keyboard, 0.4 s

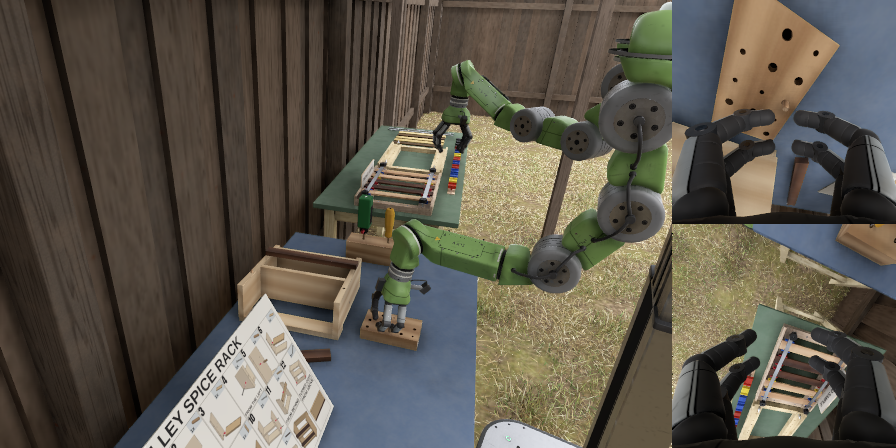R 419 446 1575, -4 100 4, -99 -4 -10, 60, tips 19 -38 146, 18 38 147, -18 38 146, -18 -38 147. L 140 736 937, -20 98 -3, 15 0 -99, 18, tips 18 17 131, 18 -17 131, -18 -17 130, -18 17 131. Base. Camera 790, 1 43 90, 100 -3 0

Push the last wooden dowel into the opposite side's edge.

R> x1 L> f14
